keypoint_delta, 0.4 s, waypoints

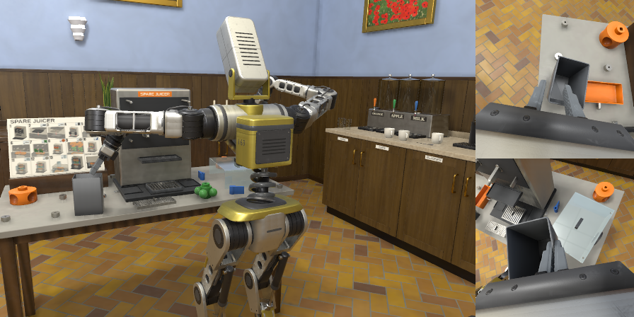R 60 182 1873, -51 82 26, 45 -1 89, 3. L -583 375 1450, -55 82 -17, -30 0 95, 34. Base. Camera 565, 0 21 98, 100 -2 0

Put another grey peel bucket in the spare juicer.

R500500500502499504498499496 L475546489501500505498500504 B500500500
